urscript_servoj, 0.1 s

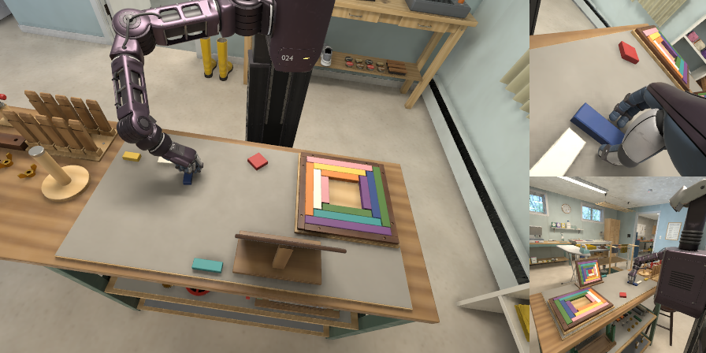R joints 84 76 -109 86 131 -64 -96, 399 -351 34, 0 0 -100, 5 100 0, 31, tips 13 17 105, 20 61 106, 5 61 106, -8 34 55, -17 33 50. Torso joints 649. Base. Camera 890 -224 665, -58 13 -81, 10 99 9
servoj([1.4725, 1.3327, -1.9002, 1.4936, 2.2894, -1.1113, -1.6753])
rq_move(156)
set_thumb([0.013, 0.017, 0.105])
set_index([0.020, 0.061, 0.106])
set_middle([0.005, 0.061, 0.106])
set_ring([-0.008, 0.034, 0.055])
set_little([-0.017, 0.033, 0.050])
set_torso([0.649])
set_base([0.000, 0.000, 0.0000])

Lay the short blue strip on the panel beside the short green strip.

servoj([1.4584, 1.3257, -1.9004, 1.4835, 2.2951, -1.1009, -1.6872])
rq_move(157)
set_index([0.020, 0.060, 0.106])
set_little([-0.018, 0.033, 0.049])
